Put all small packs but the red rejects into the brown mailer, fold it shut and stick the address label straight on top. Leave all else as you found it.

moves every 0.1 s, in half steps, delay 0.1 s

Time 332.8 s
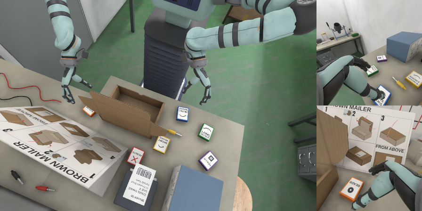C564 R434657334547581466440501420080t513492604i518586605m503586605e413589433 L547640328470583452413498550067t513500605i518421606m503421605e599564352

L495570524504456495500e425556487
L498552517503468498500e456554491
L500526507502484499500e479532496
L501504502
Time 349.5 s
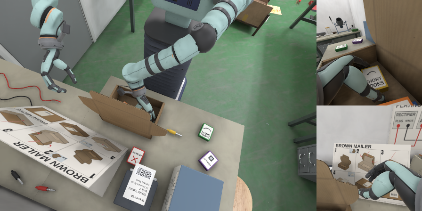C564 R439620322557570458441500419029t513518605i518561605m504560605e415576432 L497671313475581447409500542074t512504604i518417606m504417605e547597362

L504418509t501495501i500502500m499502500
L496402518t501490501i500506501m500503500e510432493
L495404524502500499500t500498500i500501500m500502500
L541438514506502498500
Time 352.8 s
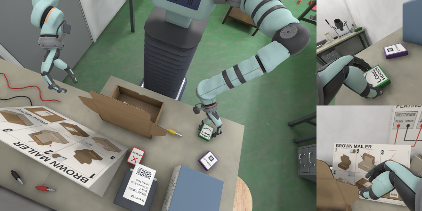C564 R439620322557570458441500419029t513518605i518561605m504560605e415576432 L571672303481591464412500547049t513492604i518431605m503430605e607581350

hold
L497480502t501485498i500510499m500505499
L492450503
L468436507
L430438513
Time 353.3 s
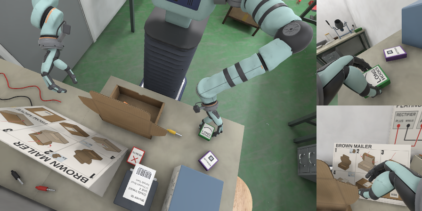C564 R439620322557571458441500419029t513518605i518561605m504560605e415576432 L570667303481591464412500547047t513491604i518431605m503431605e608577350

L402444517500498500500
L391450518
L387454521500498500500
L387460521500498500500
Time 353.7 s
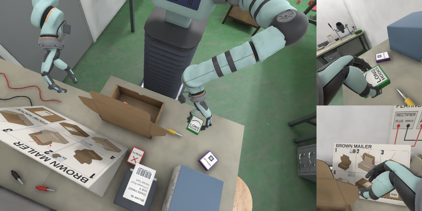C564 R439620322557571458441500419029t513518605i518561605m504560605e415576432 L551655306481591463411500546047t513491604i518431605m503431605e594571350

L386470519500498500500
L385480520500498500500
L385488520501498502500
L385496520500498503500
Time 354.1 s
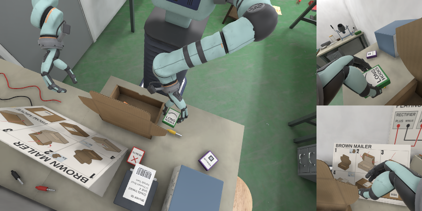C564 R439620322557570458441500419029t513518605i518561605m504560605e415576432 L525649311482591463410501545047t513491604i518431605m503431605e572571352

L393498519498498501500
L414500516
L446500511
L481498505
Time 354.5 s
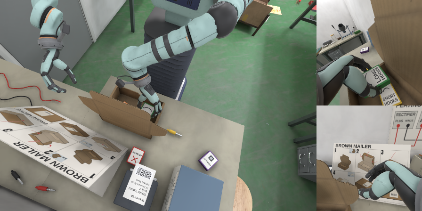C564 R438620322557570458441500419029t513518605i518561605m504560605e415576432 L501649315483592464410501543047t513491604i518431605m503431605e551577360

L501496502
hold
hold
hold
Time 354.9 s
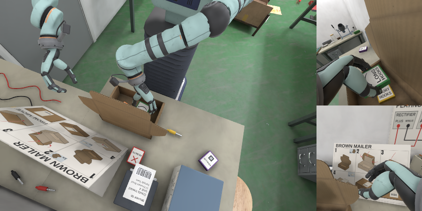C564 R439620322557570458441500419029t513518605i518561605m504560605e415576432 L498649316483591463410500543047t513491604i518431605m503431605e549578361

L501526494
L500554490498498501500
L499562488
L500558490
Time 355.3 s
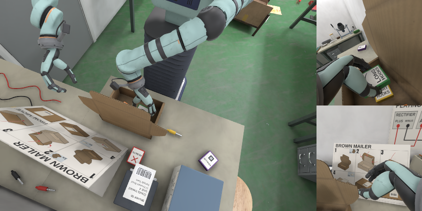C564 R439620323557570458441500419029t513518605i518561605m504560605e415576432 L498655314483591463410500543047t513491604i518431605m503431605e547584362

L502544496
L503528500t501489500i499508500m500504500
L504512502t500496500i500503500m500501500
Lt500501500i500499500m500499500
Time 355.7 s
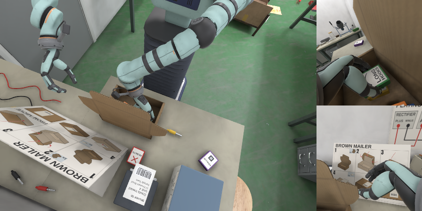C564 R439620322557570458441500419029t513518605i518561605m504560605e415576432 L497666313483591463409500542048t513491604i518431605m503431605e545594364

Lt500501500
Lt500501500i500498500m500498500
Lt500502500i500497500m500497500
Lt500505500i500494500m500494500
Li500495500m500496500
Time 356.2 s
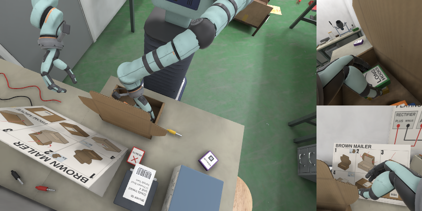C564 R439620322557570458441500419029t513518605i518561605m504560605e415576432 L497666313483591462409500542053t513494604i518428605m503428605e545594363

Lt500503500
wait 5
L504496502
hold
hold
L506458505501498502500t500502500i500498500m500497500
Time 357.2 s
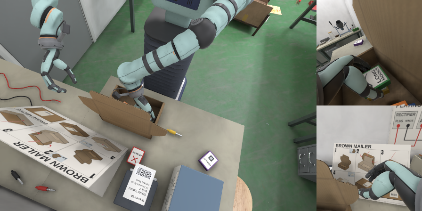C564 R439620322557570458441500419029t513518605i518561605m504560605e415576432 L497666313482591462409500542061t513497604i518424605m503425605e545593363

L512420506t500503500i500497500m500496500
L530402497502490499500e528432484
L553404484502486499500
L583440464500502500500
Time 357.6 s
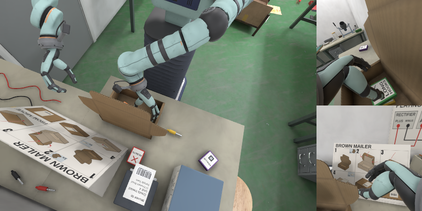C564 R439620323557570458441500419029t513518605i518561605m504560605e415576432 L503648311484591462407500537067t513500604i518421605m503421605e552578359

L608478447498524501500
L619504442498538501500
L619514439497546502500
L616518441497548502500
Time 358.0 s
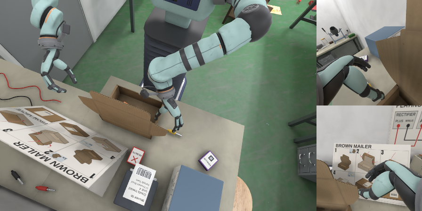C564 R439620322557570458441500419029t513518605i518561605m504560605e415576432 L524647300476590465417500556067t513500604i518421605m503421605e573572352

L616520441498550504500
L616520441496548505500
L617520443495542504500
L619520452
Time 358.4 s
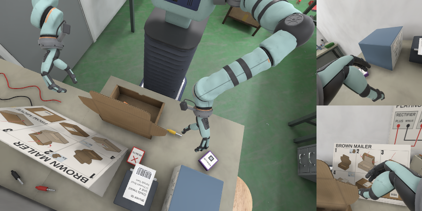C564 R439620322557570458441500419029t513518605i518561605m504560605e415576432 L549652286462589474443499582067t513500604i518421605m503421605e603574350

L619518462498500501500
L605516475500484500500
L583512487502476499500
L544504494502482499500
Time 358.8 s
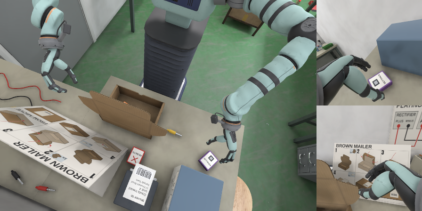C564 R439620322557571458441500419029t513518605i518561605m504560605e415576432 L573656278462589474442499581067t513500604i518421605m503421605e620578354

L513500500
hold
hold
hold
hold
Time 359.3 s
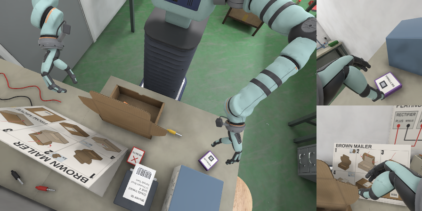C564 R439620322557571458441500419029t513518605i518561605m504560605e415576432 L577657278464589472438499578067t513500604i518421605m503421605e621578354

L497496502
hold
hold
hold
L488520494
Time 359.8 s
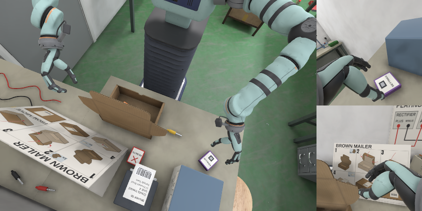C564 R439620322557571458441500419029t513518605i518561605m504560605e415576432 L576657278464589472438499578067t513500604i518421605m503421605e621578354

L476544485497502500500
L477550483
L478546484t500497500i500503500m500503500
L483536491t500491500i500509500m500508500
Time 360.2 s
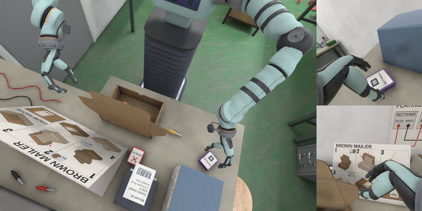C564 R439620322557571458441500419029t513518605i518561605m504560605e415576432 L572667274464589472438500579067t513500604i518421605m503421605e615585352

L489524496t500488500i500513500m500512500
L496512498t500499500i500501500m500501500
Lt500495500i499502500m500501500
L500498503t501489500i499505500m500501500
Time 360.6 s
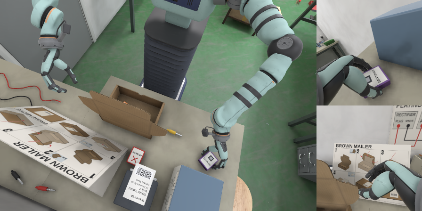C564 R439620323557570458441500419029t513518605i518561605m504560605e415576432 L570672273464589472438500579052t513494605i518429605m503429605e611590350

Lt501485499i499510500m500505500
hold
Lt501487498i500510499m500506499
L500492503
L496466505t500487498
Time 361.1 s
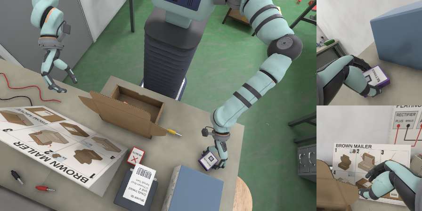C564 R439620322557570458441500419029t513518605i518561605m504560605e415576432 L570672273464589471438500579048t513490605i517430606m503429605e611590350

L487438513i500510499
L461434538502504499500
L432442562502506499500
L417446573502506499500
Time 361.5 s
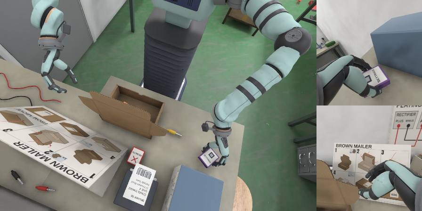C564 R439620322557571458441500419029t513518605i518561605m504560605e415576432 L565662276464589472439500580048t512490604i518431605m503430605e612583351

L413448574502508499500
L413450574503508498500
L415450573503508498500e453458498
L413450574502508499500e443460501
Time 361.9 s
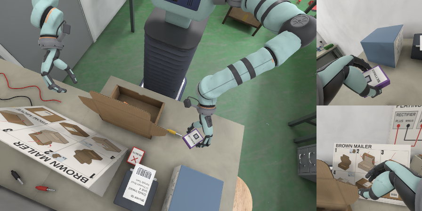C564 R439620322557570458441500419029t513518605i518561605m504560605e415576432 L547651292464590474443500582048t512490604i518431605m503430605e607574351

L410454574502508499500
L403468564503512498500
L394488553502514496500
L390508537502514496500
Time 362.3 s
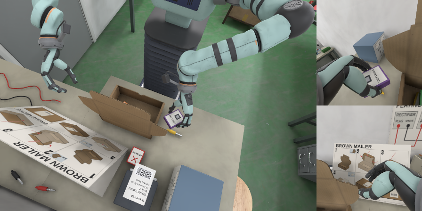C564 R439620323557570458441500419029t513518605i518561605m504560605e415576432 L527642308463590478449500586048t512490604i518431605m503430605e594566351

L391524525503514498500
L407528516503514498500t502486499
L430522511502512499500
L465510507
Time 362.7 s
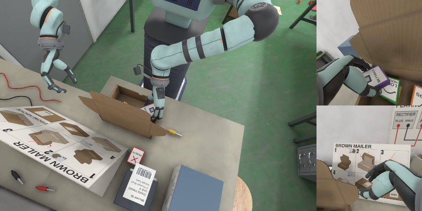C564 R439620322557570458441500419029t513518605i518561605m504560605e415576432 L503647314464592484459500591048t512490604i518431605m503430605e574571352

L492500503
hold
hold
hold
